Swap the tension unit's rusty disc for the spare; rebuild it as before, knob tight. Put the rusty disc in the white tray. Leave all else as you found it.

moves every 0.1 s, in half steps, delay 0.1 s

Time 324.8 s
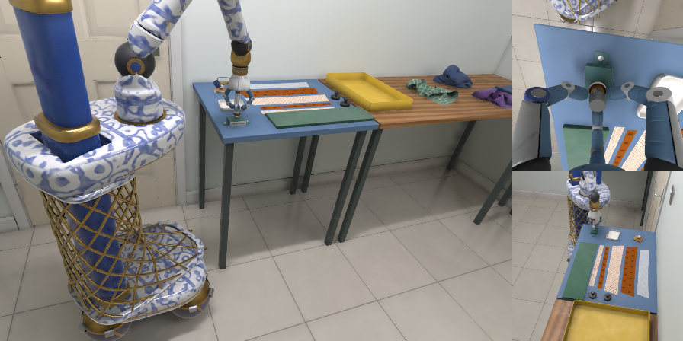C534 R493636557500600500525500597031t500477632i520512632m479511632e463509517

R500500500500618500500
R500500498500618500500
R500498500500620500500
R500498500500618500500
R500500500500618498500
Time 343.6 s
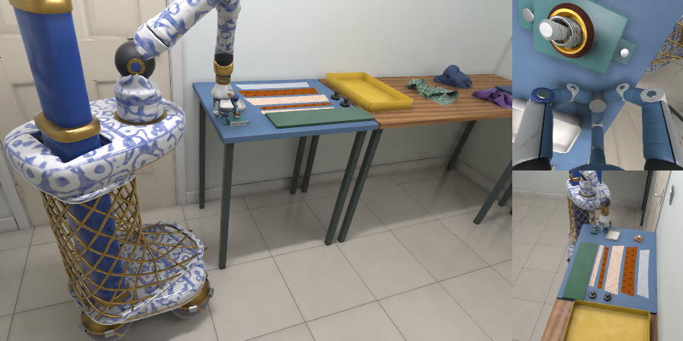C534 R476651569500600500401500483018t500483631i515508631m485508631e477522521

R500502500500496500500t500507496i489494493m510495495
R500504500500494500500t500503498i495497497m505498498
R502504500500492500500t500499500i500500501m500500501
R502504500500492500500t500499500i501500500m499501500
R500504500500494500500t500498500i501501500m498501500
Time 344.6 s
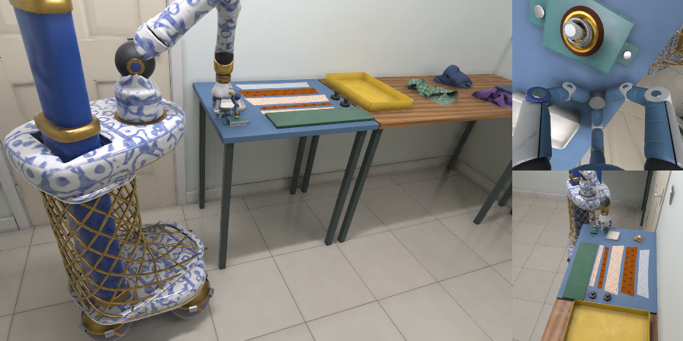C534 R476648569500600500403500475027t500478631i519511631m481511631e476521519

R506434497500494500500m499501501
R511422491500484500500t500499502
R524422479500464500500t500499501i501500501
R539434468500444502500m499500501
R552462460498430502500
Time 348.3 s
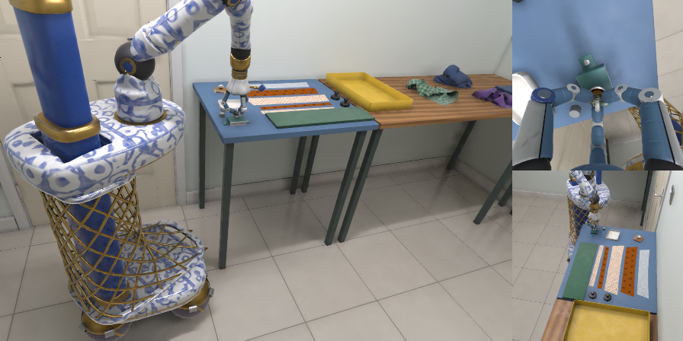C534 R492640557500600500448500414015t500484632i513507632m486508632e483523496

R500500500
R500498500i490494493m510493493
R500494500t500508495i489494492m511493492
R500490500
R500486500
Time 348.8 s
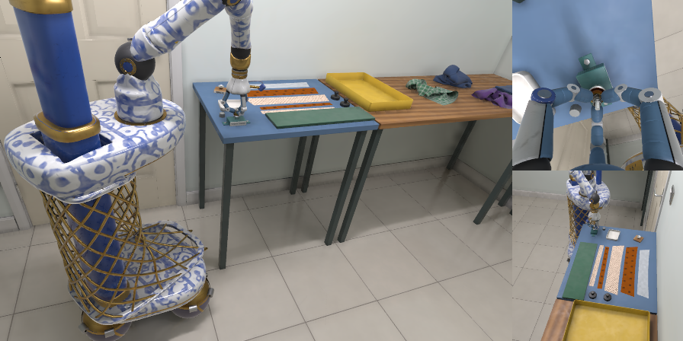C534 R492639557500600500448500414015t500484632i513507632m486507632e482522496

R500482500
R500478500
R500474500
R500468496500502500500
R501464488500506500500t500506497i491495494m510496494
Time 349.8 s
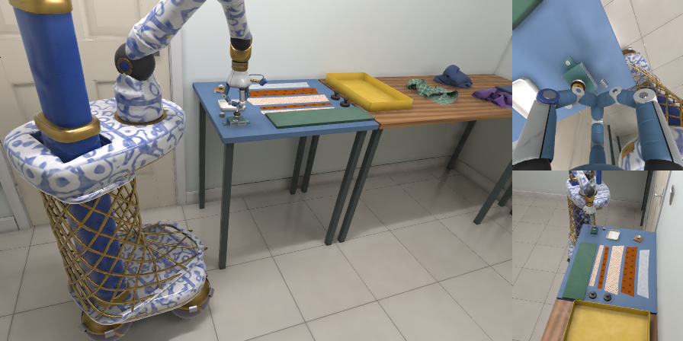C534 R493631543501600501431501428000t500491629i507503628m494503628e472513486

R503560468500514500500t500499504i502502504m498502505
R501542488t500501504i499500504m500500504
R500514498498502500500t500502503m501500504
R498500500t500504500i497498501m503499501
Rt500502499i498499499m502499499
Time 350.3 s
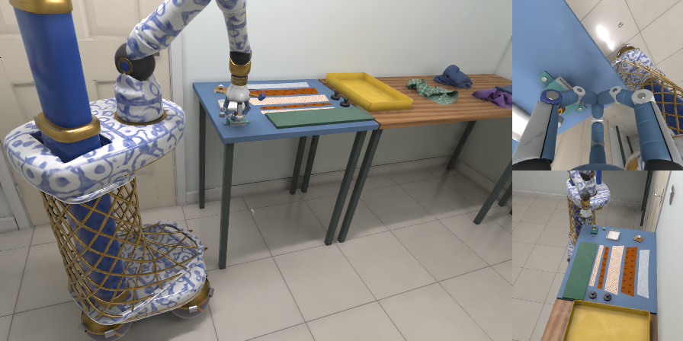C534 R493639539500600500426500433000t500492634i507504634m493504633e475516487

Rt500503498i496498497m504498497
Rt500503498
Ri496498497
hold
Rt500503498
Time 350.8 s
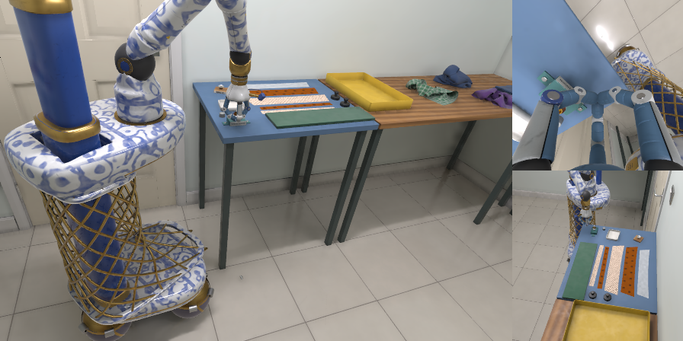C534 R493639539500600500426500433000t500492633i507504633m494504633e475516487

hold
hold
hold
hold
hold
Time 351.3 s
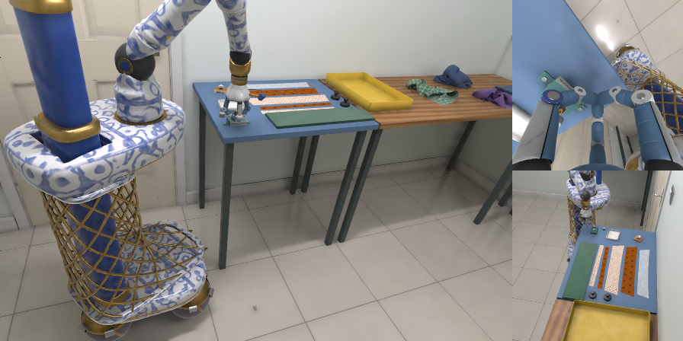C534 R493639539500600500426500433000t500492633i507504633m494504633e475516487

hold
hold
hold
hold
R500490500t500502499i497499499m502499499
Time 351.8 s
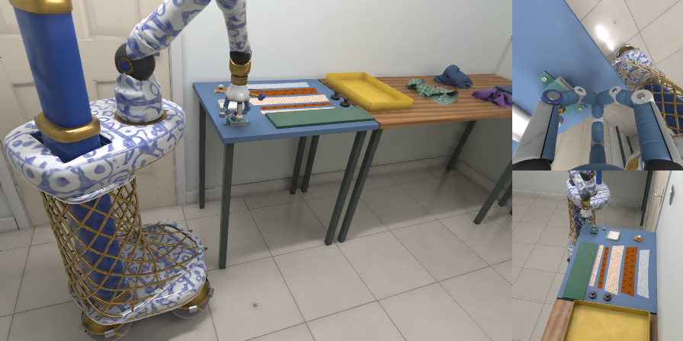C534 R493639539500600500426500433000t500492633i507504633m494504633e475516487

R500476500t500491505i507504504m492505505
R498462500t500477509i522513509m478513509
R498448500t500473510i528516510m472516510
R500430500t500476505
R502414500t500485502
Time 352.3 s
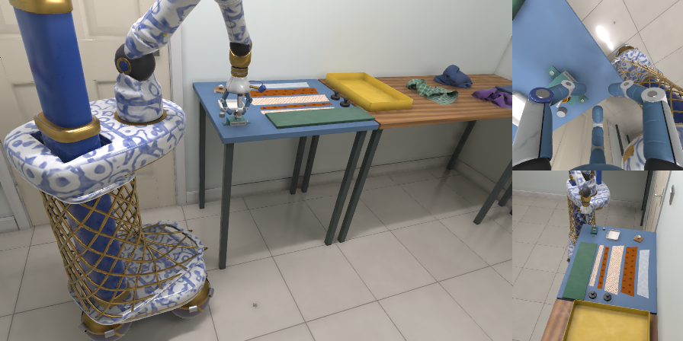C534 R493628539501600500426501433054t500466643i531518643m470518643e468510484

R500400500500502502500t500493500i505503500
R498394502500508502500m498501500
R495400507500526502500
R489414513500546500500
R486440520500566500500
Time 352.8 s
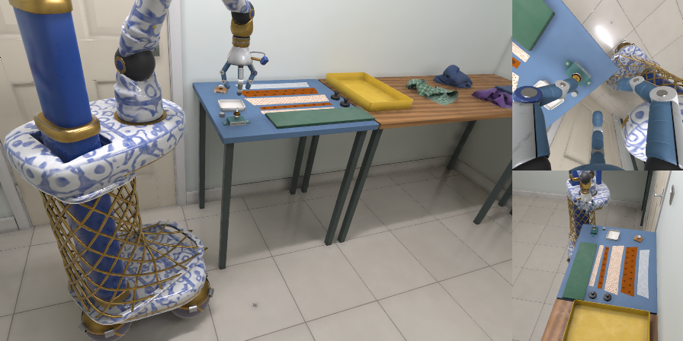C534 R492603540501600500416501446066t500459643i535520643m465520644e450500483

R482462524500582502500
R483482526500586502500
R483494526500586500500
R484500524500580500500
R486504520502572500500
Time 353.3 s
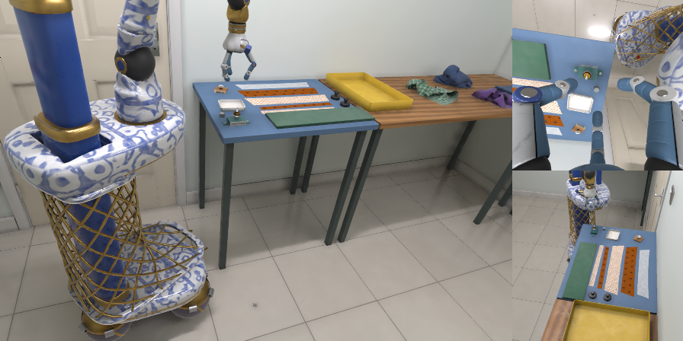C534 R488598547500600500401500517066t500459643i536521643m465520644e440496493

R489508515502556500500
R491510511500540500500
R497506506500520500500
hold
hold
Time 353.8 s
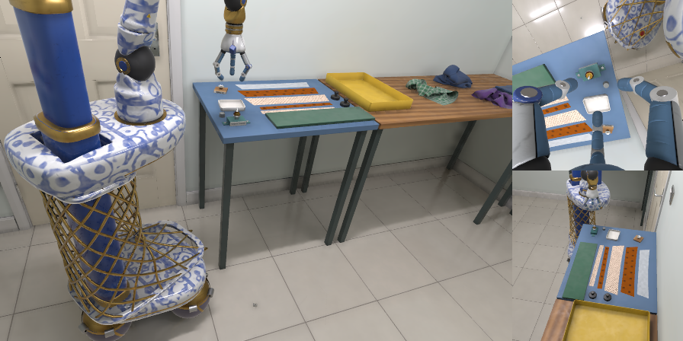C534 R486600549500600500412500547066t500459643i536521643m465520644e440496495

R509500485500514502500
R519500468500530502500
R529500451500546500500
R536500440500556500500
R541500431500564500500
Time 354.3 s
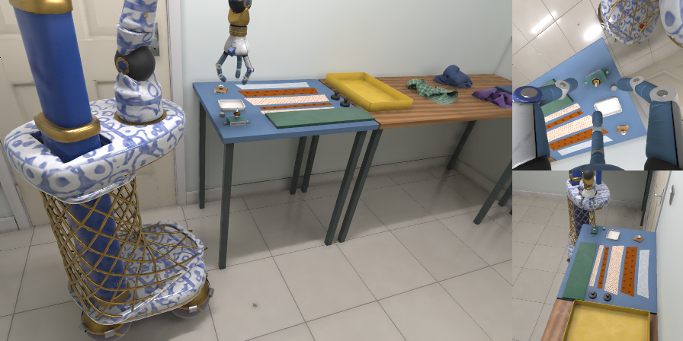C534 R491600540500600500429500571066t500459643i536521643m465520644e438496494

R545500427500570500500
R546498423498574500500
R548498423498574500500
R548500423500572498500
R546502423500574498500e518506476
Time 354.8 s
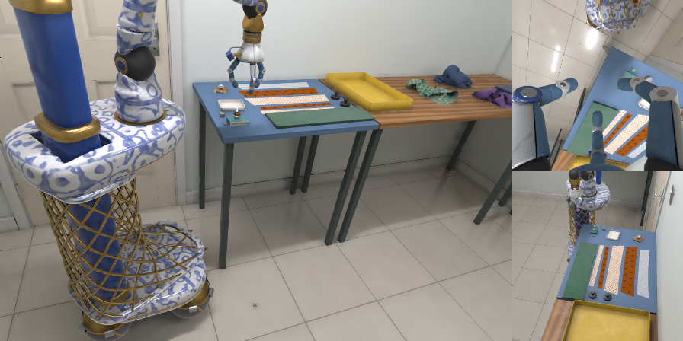C534 R504600520499600501487499599066t500459643i536521643m465520644e440496491

R546504423498574500500
R548508421498574500500
R547516425498572498500
R545526425498572498500
R543542427500568498500
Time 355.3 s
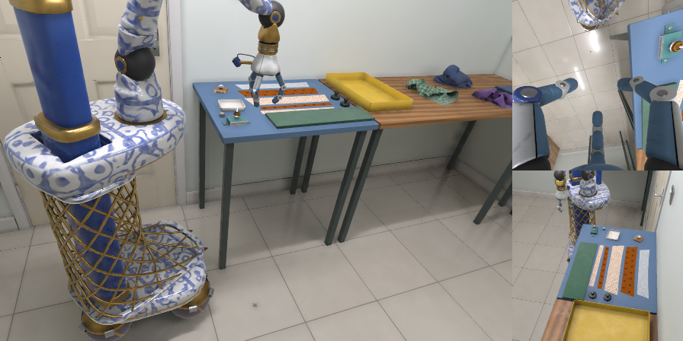C534 R516603501500600500551500586066t500459643i536521643m465520644e448499484

R541556431500564498500
R538570440498558498500
R533586446498552500500
R528600457500542500500e565546471
R523610466500534498500e566552473
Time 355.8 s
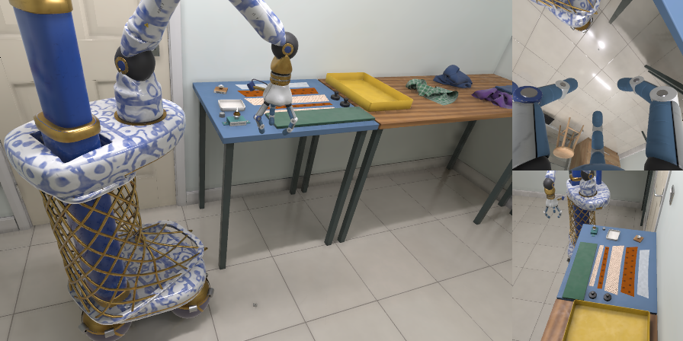C534 R526623485499600501586501550066t500459643i536521643m465520644e463509476

R516618476498524498500e566556481
R511622485498516498500
R505622493500508498500
R502624498
R500626502
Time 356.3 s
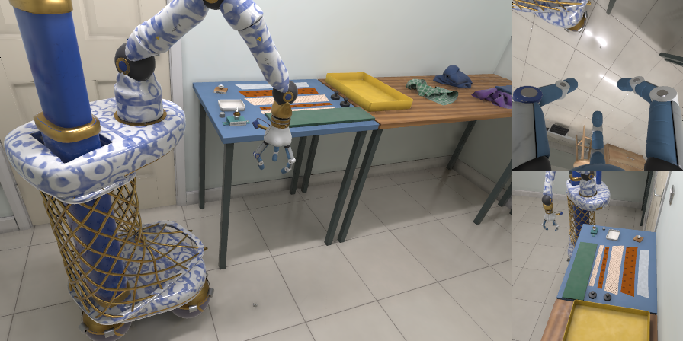C534 R528654481499600500593501537066t500459643i536521643m465520644e481526473

R500628502
R500626502
R500624502
R500624504
R500624504
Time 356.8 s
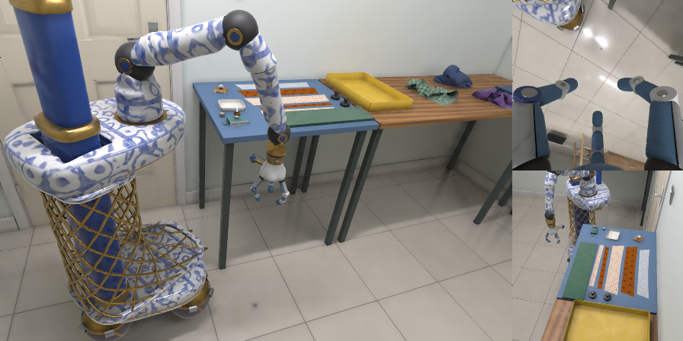C534 R528687481499600500593501537066t500459643i536521643m465520644e496550475

R498622504
R498618502
R500604504
R500586502
R500566502
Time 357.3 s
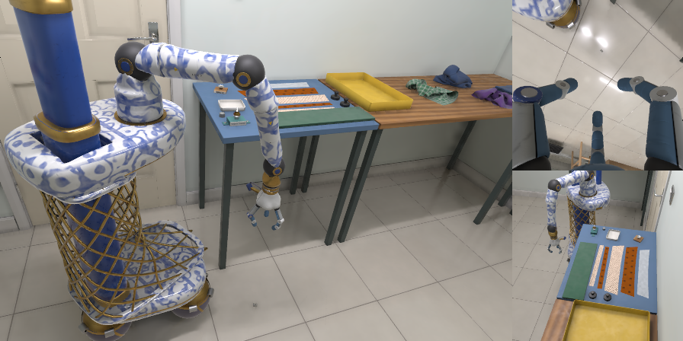C534 R528716481499600500593501537066t500459643i536521643m465520644e501576477

R500548502
R500526502
hold
R500500500
hold
hold
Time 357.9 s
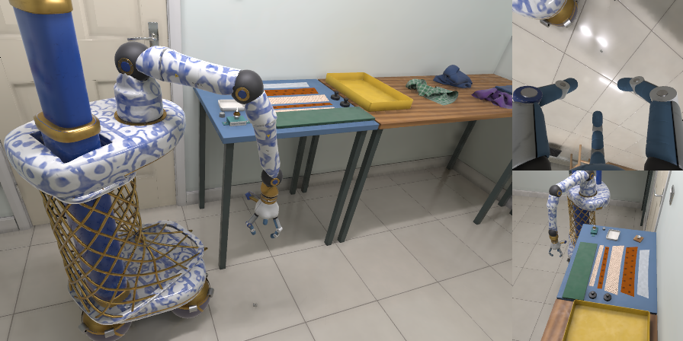C534 R528722481500600500593500538066t500459643i536521643m465520644e501583477

R500502500
R500508500e500508500
R500516500e500516500
R500522500e500522498
R500528500e500528500
R500536500e500536500
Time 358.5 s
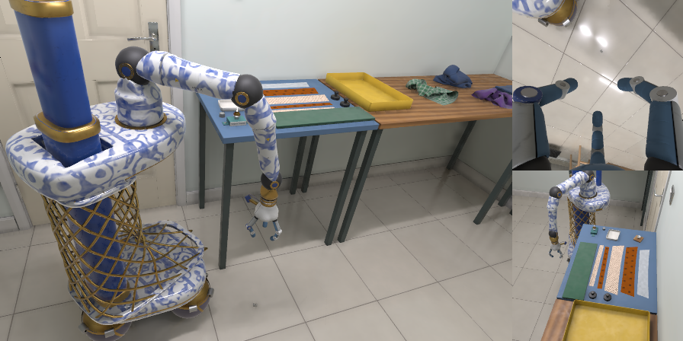C534 R528727481500600500593500538066t500459643i536521643m465520644e501588477

R500542500e500542500
R500548500e500548498
R500552500e500552500
R500556500e500556500
R500560500e500560500
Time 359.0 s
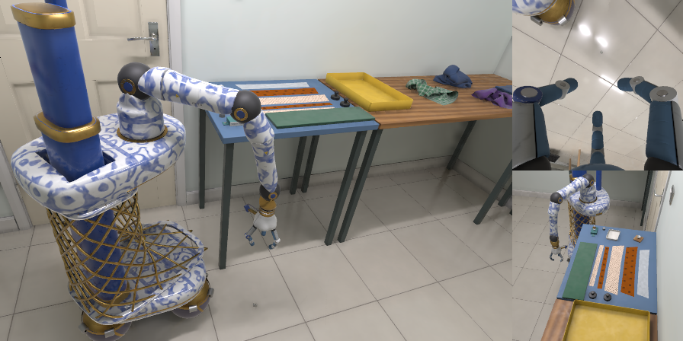C534 R528740481500600500593500538066t500459643i536521643m465520644e501601477

R500552500e500552500
R500548500e500548500
R500544500e500544500
R500546500e500546500
R500544500e500544500
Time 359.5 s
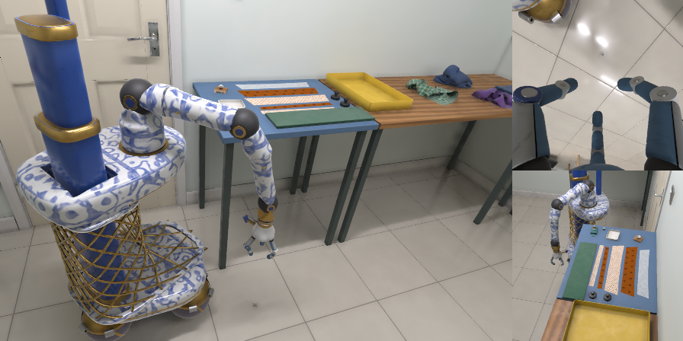C534 R528753481500600500593500538066t500459643i536521643m465520644e501614477

R500546500e500546500
R500546500e500546500
R500548500e500548500
R500548500e500548500
R500548500e500548500
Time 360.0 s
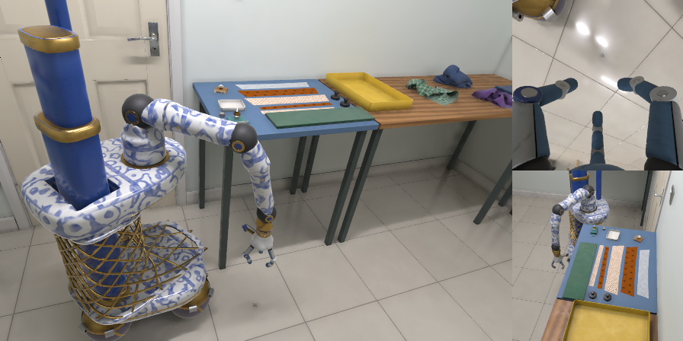C534 R528766481500600500593500538066t500459643i536521643m465520644e501626477

R500544500e500544500
R500546500e500546500
R500544500e500544500
R500546500e500546500
R500546500e500546500
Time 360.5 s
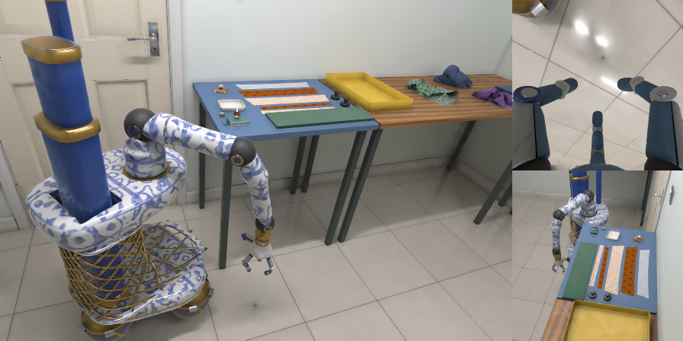C534 R528778481500600500593500538066t500459643i536521643m465520644e501638477

R498550500e500548500
R500548500e500548500
R500546500e500546500
R500546500e500546500
R500544500e500544500
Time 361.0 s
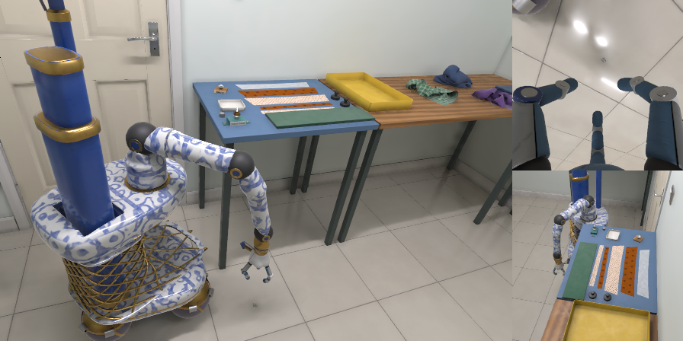C534 R528790481500600500593500538066t500459643i536521643m465520644e501651477

R500544500e500544500
R500546500e500546500
R500548500e500548500
R500548500e500548500
R500548500e500548500
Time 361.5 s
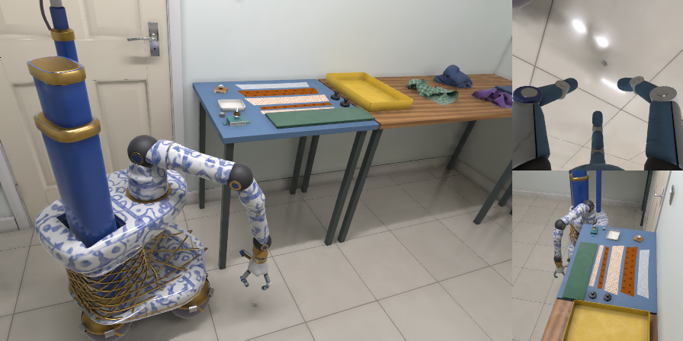C534 R528803481500600500593500538066t500459643i536521643m465520644e501663477

R500546500e500546500
R500546500e500544500
R500546500e500546500
R500546500e500546500
R500542500e500542500
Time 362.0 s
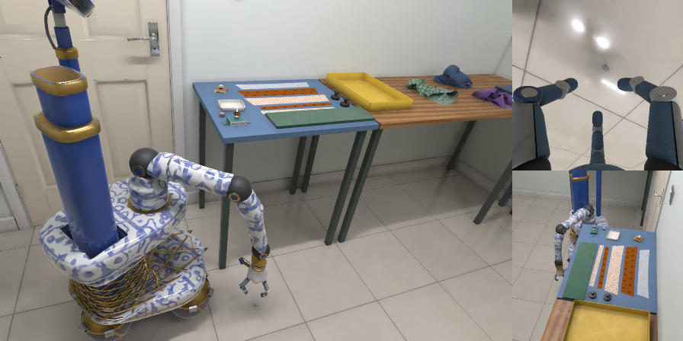C534 R528815481500600500593500538066t500459643i536521643m465520644e501675477

R500534500e502534502
R500528500e500526502
R500522500e500522500
R500514500e500514500
R500508500e500510498
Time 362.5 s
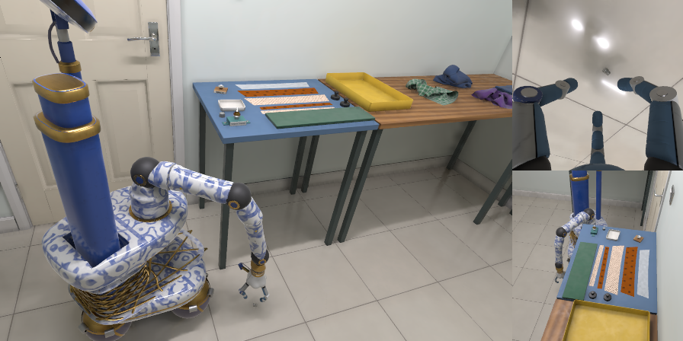C534 R528822481500600500593500538066t500459643i536521643m465520644e501682477

R500504500e500506498
Re500502502
hold
hold
R500502502500496500500i500500499m500500499
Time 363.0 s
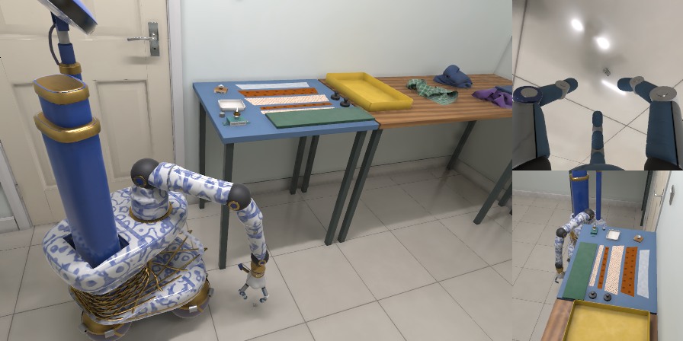C534 R528822481500600500593500538066t500459643i536521643m465520644e501683477

R502510504500476500500t500505495i495497493m505497493
R505522508498452500500t500510490i490494489m510495489
R505530510498432500500t500512490i490494491m510494491
R507534513500422500500t500509494i491495495m509495495e493544487
R507536513500416500500i498499499m502499499e488546477
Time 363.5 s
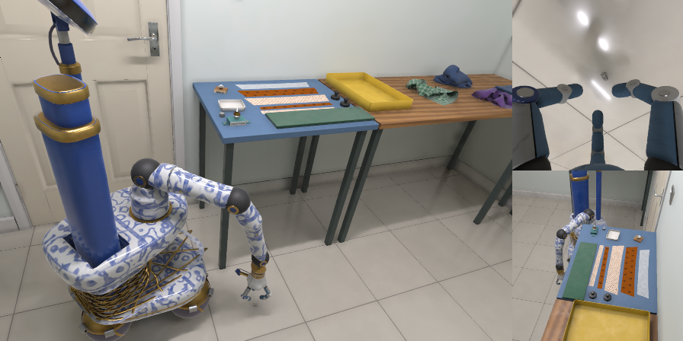C534 R529828483500600500567500574042t500471633i525514633m475514633e500689476

R509540513500410500500i496498499m504498499e486554481
R509540513500408500500t500502500
R507540513500414500500t500494503m503498499
R505538510500438500500t500502498i493496497m507496497
R503538506500464500500t500503498i499499499m501499499
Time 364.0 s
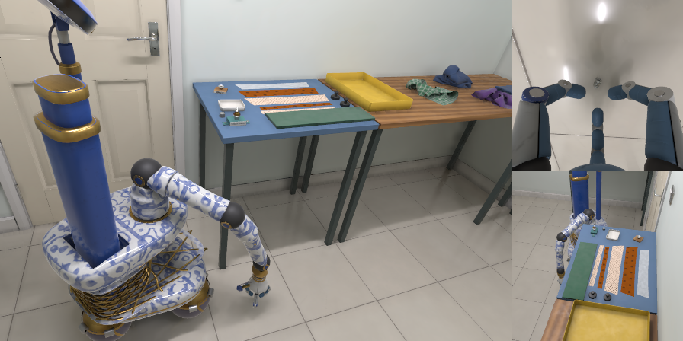C534 R531838487499600500500500600035t500471634i520512632m480512632e496703473

R500532502t500507496i497498498m503498498
R500524500500496498500t500502500i503501502m497502502
R502512500
R500506500
hold
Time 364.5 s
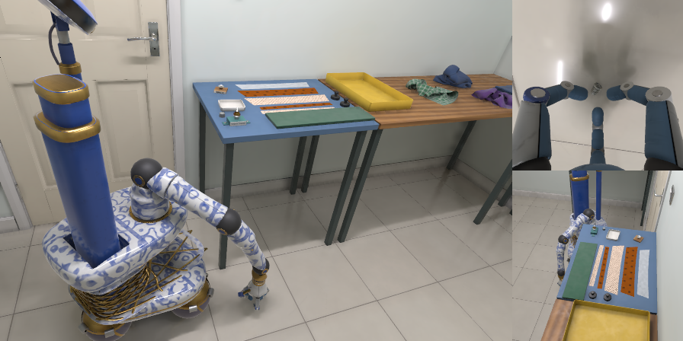C534 R531843487500600500493500600032t500476632i521511633m480512633e494709474

Ri500501500
hold
R500504500
R500508498
R500510498
R502510500
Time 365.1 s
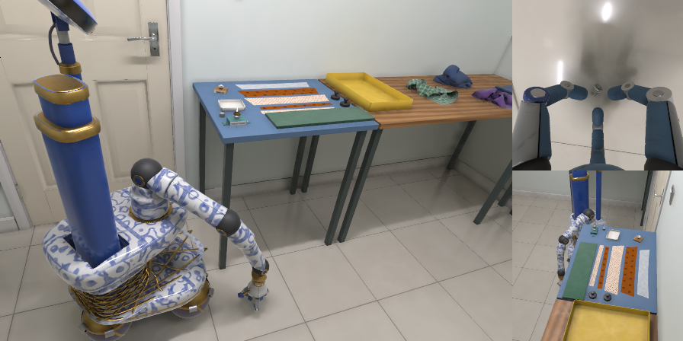C534 R531844487500600500493500600033t500475632i521512633m479512633e493711474

R500510500
R500510500
R502510500
R500512502
R498510500
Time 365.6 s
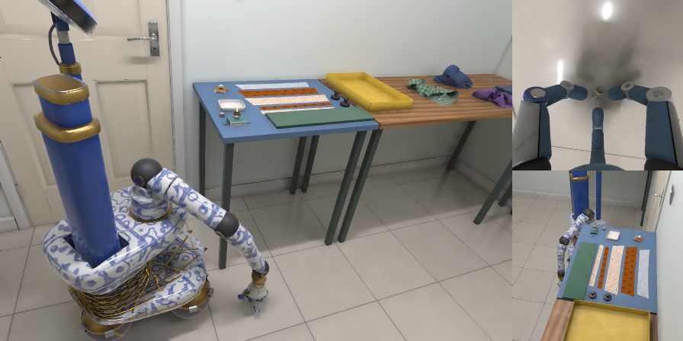C534 R532847487500600500493500600033t500475632i521512633m479512633e492714475

R500510500
R500508500
R500506500
R500504500
R500506500
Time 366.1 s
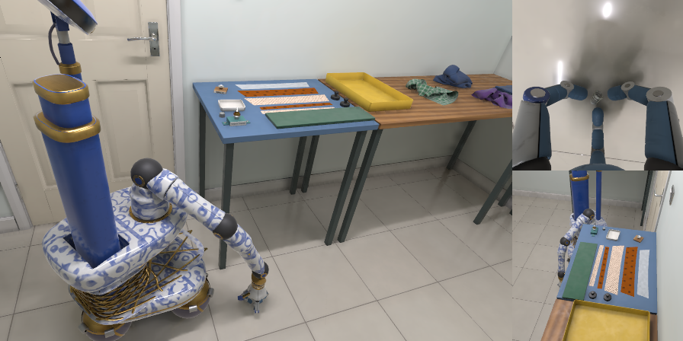C534 R531849487500600500493500600033t500475632i521512633m479512633e491717475

R500506500
R500506500
R500506500
R500506500
R500500500
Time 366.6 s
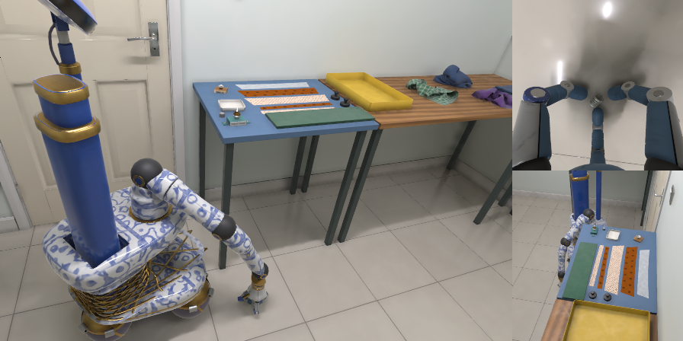C534 R532851487500600500493500600033t500476632i521512632m479512632e490719476

R500498500
hold
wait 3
R500498500t500505500i496498500m504497500
Ri496497500
R500498500i496497500m504497500
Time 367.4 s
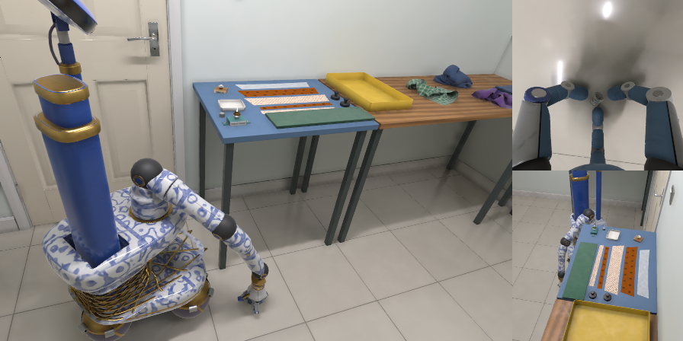C534 R532850487500600500493500600027t500479632i519511633m481511633e490718476

Rt500503500i496497500m505497500
Rt500503500i496498500m505498500
Rt500503500i496498500m505498500
Rt500504500i496498500m505497500
Rt500504500i496497500m504497500
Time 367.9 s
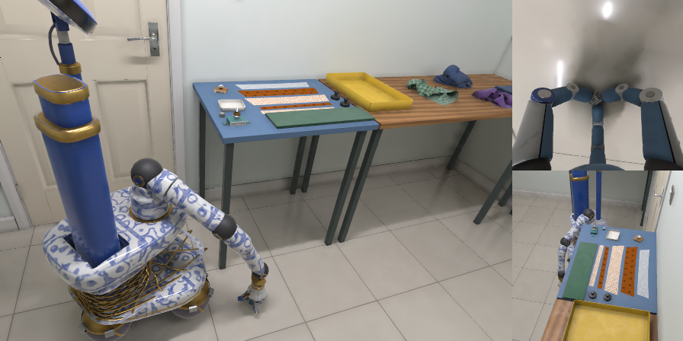C534 R532850487500600500493500600015t500483633i513508633m488508633e490718476

Rt500499500i498499500m500499500
Rt500501499i498498498m503498498
Ri498499497m503498497
Rt500503499i497498498
Ri498499499m503498498
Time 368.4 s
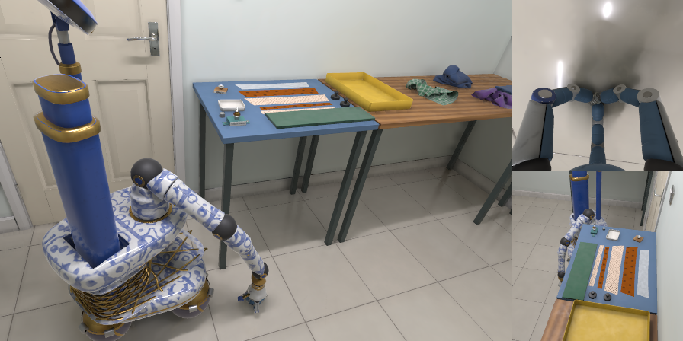C534 R532850487500600500493500600012t500484633i511507632m489506632e490718476

hold
Rt500502499
hold
R500496500
R500492500
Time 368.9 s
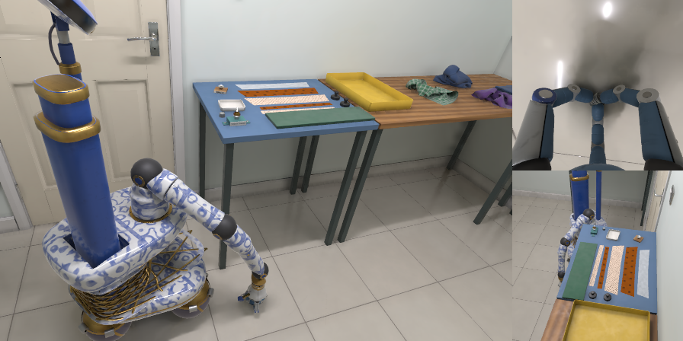C534 R532850487500600500493500600012t500484633i511507632m489507632e490717475

R500488500
R500484500
R500478500
R500474500
R502464500
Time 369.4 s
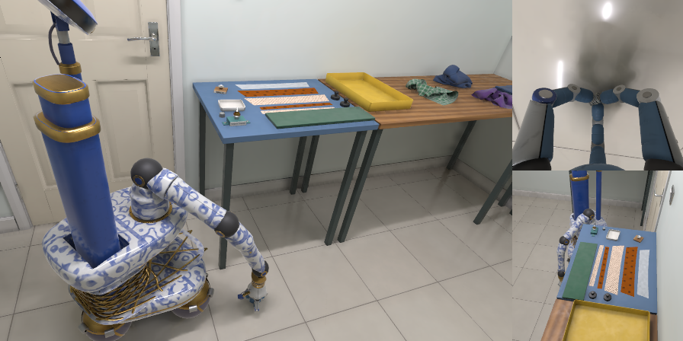C534 R531845487500600500493500600012t500484633i511507632m489507632e493711474

R500456500500500502500
R500442500
R500434500
R500430500
R500436500
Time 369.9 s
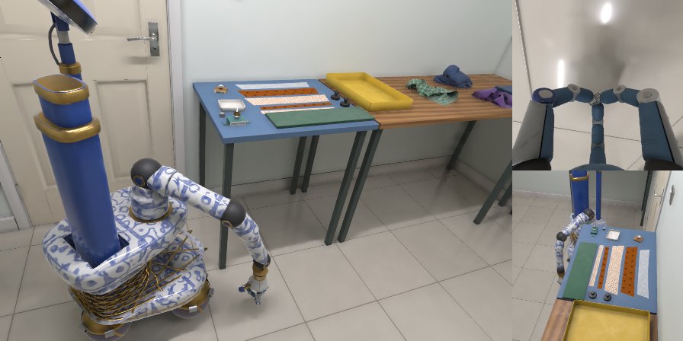C534 R531830487500600500493500600012t500484633i511507632m489507632e498694472

R500448500
R500462498t500503498i500499500m502497498
R500480500
hold
hold
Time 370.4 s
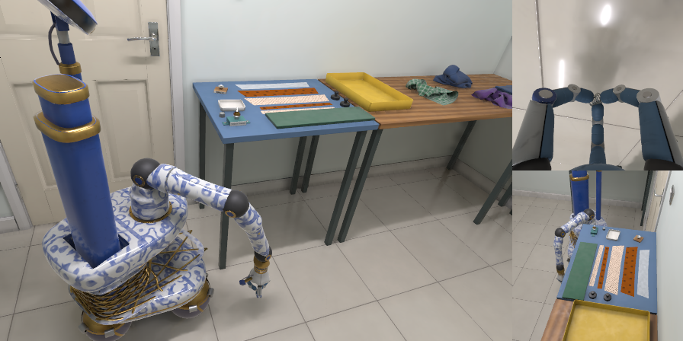C534 R532822487500600500493500600011t500485632i512506632m489506632e499686472

hold
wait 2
R500496500
R500490500e497492494
R500482500e497482494
R500478500e498476496
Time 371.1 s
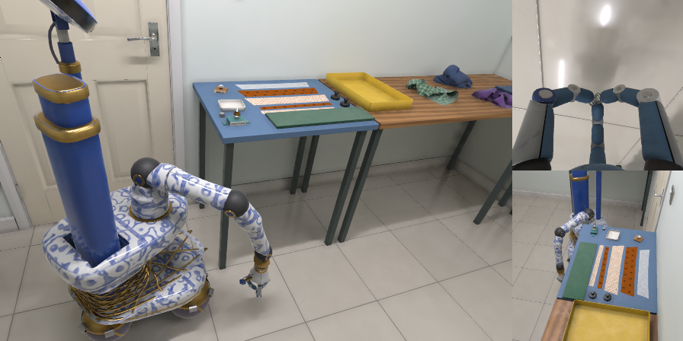C534 R531820487500600500493500600011t500485632i512506632m489506632e499684471

R500472500e500472500
R500462500e500462500
R500458500e500458500
R500452500e500452500
R500446500e500446500
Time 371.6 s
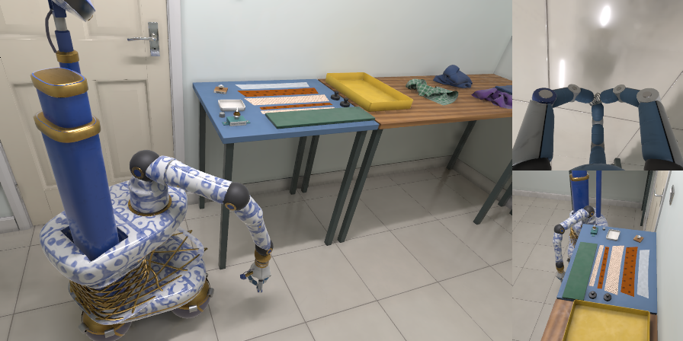C534 R531810487500600500493500600011t500485632i512506632m489506632e499674471

R500450500e500450500
R500454500e500454500
R500458500e500458500
R500458500e500458500
R500460500e498460500
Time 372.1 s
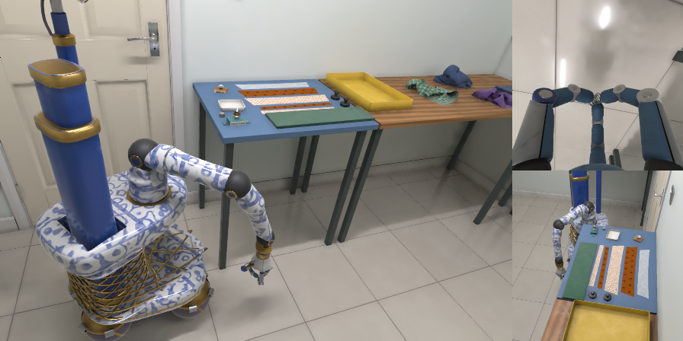C534 R531798487500600500493500600011t500485632i512506632m489506632e499662471

R500456500e498456500
R500454500e498452500
R500452500e500452500
R500456500e500456500
R500460500e498458500
